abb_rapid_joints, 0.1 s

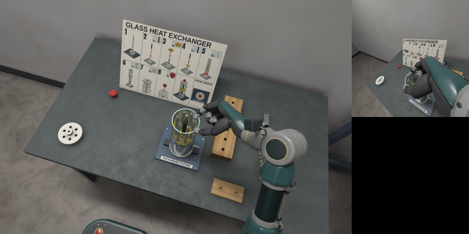R joints 32 52 4 101 102 -88 28, 489 -238 356, -22 75 -62, 96 27 -1, 14, tips 16 26 124, 16 66 124, 7 43 73, -10 40 65, -21 39 59. Torso joints 666. Base. Camera 205 -235 918, 45 9 -89, 28 -96 4
MoveAbsJ [32.3,52.3,4.4,101.0,102.0,-87.8,27.9], vmax, fine, tool0;
g_MoveTo 13.9;
Set_thumb [15.6,26.0,123.6];
Set_index [15.9,66.5,124.5];
Set_middle [6.5,43.3,73.3];
Set_ring [-10.2,39.9,64.9];
Set_little [-21.1,39.1,59.0];
Set_torso [665.9];
Set_base [0.0,0.0,0.0];

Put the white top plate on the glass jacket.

MoveAbsJ [30.2,50.1,2.3,109.1,99.0,-83.7,33.8], vmax, fine, tool0;
g_MoveTo 21.4;
Set_thumb [14.8,21.2,124.0];
Set_index [15.2,72.4,124.8];
Set_middle [6.2,43.4,74.6];
Set_ring [-10.2,40.0,66.6];
Set_little [-21.5,39.1,59.7];
